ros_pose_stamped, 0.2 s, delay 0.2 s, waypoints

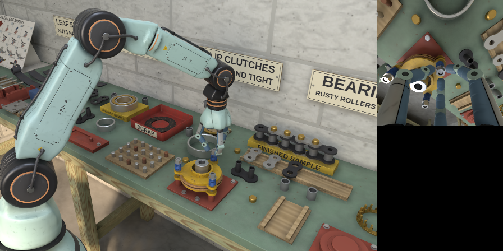R 442 -225 114, 0 0 -100, 35 -94 0, 26, tips 0 -21 146, 20 10 146, -17 11 146. Base. Camera -337 -685 707, 71 51 -49, 59 -81 0
pose: {position: {x: 0.4422, y: -0.2253, z: 0.1141}, orientation: {x: -0.984, y: -0.180, z: 0.000, w: 0.002}}
gripper: {position: 0.0263}
thumb: {thumb_x: 0.0000, thumb_y: -0.0210, thumb_z: 0.1463}
index: {index_x: 0.0195, index_y: 0.0102, index_z: 0.1460}
middle: {middle_x: -0.0169, middle_y: 0.0115, middle_z: 0.1462}
base: {forward: 0.0000, left: 0.0000, turn_left: 0.000}

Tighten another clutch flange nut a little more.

pose: {position: {x: 0.4287, y: -0.2167, z: 0.1337}, orientation: {x: -0.951, y: -0.308, z: 0.000, w: 0.001}}
gripper: {position: 0.0267}
thumb: {thumb_x: 0.0000, thumb_y: -0.0213, thumb_z: 0.1463}
index: {index_x: 0.0184, index_y: 0.0100, index_z: 0.1460}
middle: {middle_x: -0.0189, middle_y: 0.0104, middle_z: 0.1462}
base: {forward: -0.0001, left: 0.0005, turn_left: 0.000}
